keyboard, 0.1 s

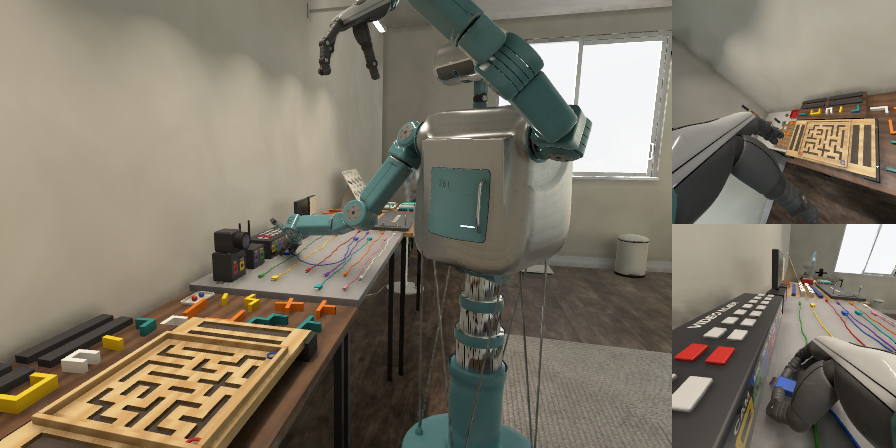R -211 437 1741, -51 81 30, 50 0 86, 7, tips 19 31 108, 18 59 111, 6 45 62. L 28 -138 860, 0 100 0, 83 0 56, 96, tips 15 12 123, 21 -106 124, 4 -106 125. Base. Camera 436, 0 18 98, 100 0 0

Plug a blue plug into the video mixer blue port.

R> x7 thumb 0 3 -2 index 1 -2 -2
